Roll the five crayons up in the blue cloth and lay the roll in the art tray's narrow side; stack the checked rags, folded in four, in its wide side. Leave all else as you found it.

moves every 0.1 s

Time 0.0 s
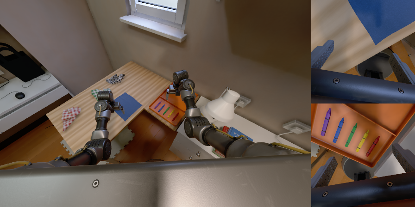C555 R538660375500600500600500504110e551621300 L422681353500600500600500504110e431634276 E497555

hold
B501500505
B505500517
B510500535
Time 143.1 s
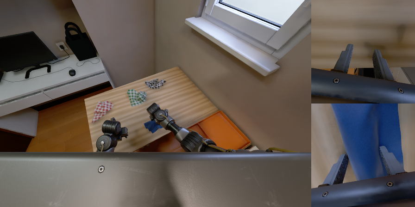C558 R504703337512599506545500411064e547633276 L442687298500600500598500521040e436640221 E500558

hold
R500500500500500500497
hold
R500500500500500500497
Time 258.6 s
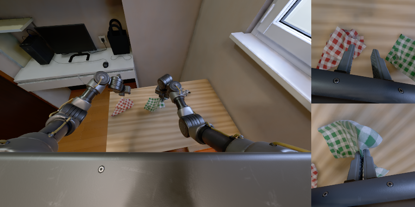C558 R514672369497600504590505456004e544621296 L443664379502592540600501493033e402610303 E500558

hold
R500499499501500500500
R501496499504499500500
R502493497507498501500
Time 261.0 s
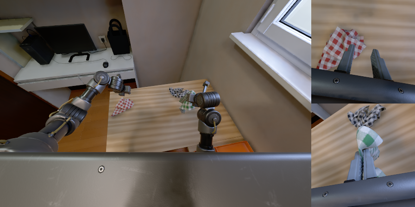C558 R559639350497580560599510492004e558641254 L443664379502591540600501493033e402610303 E500558

R538499491499499491500
R538499491499499491500
R537499490499499492500
R537499490499499491500
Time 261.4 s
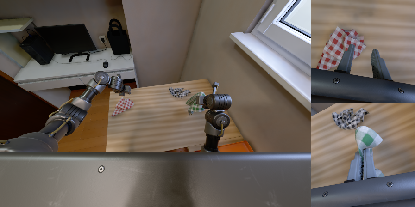C558 R575639346505580559600498494004e561641252 L443664379502591540600501493033e402610303 E500558

R537499490499499491500e506501496
R537499490499499491500e505501496
R536500489499499492500e505501495
R535499487499499492500e510501492
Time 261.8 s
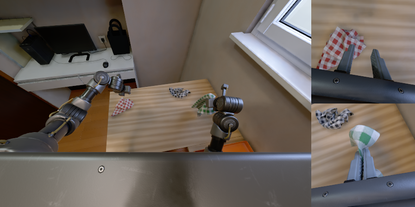C558 R589639342514580558599486496004e563641250 L443664379502591540600501493033e402610303 E500558

R534499486499499491500e509501491
R533499484499499491500e508501491
R533500481497499492500e509501491
R534500477495500493500e510501492
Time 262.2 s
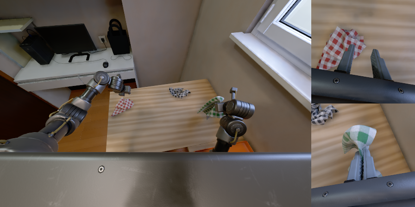C558 R601638336521579558597476498004e565642247 L443664379502591540600501493033e402610303 E500558

R536501473494501493500e512500490
R536501470494501493500e511501488
R537501466494501493500
R538500464494501493500
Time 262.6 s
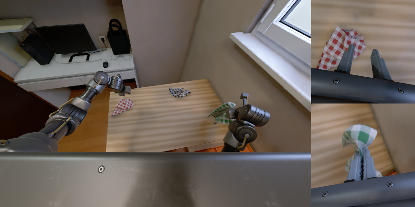C558 R616639325529581551594467499004e569642243 L443664379502592540600501493033e402610303 E500558

R537500464494501493500
R534500466494501493500
R532500467494501493500
R529500469494501493500
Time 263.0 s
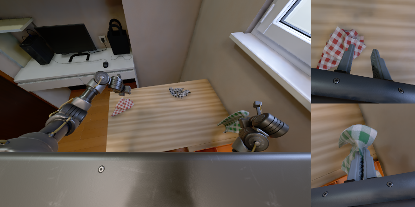C558 R630639311537582544591458502004e572642238 L443664379502591540600501493033e402610303 E500558

R525500473495501494500
R520500478496500495500
R514500485496500495500
R509500490497500496500 L500500500
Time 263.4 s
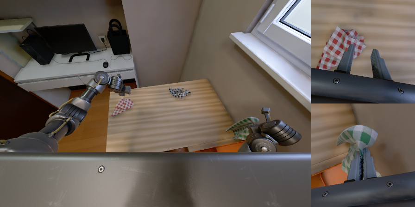C558 R639639301543581539587451504004e575641233 L443664379502591540600501493033e402610303 E500558

R504500495498500498500
hold
hold
hold
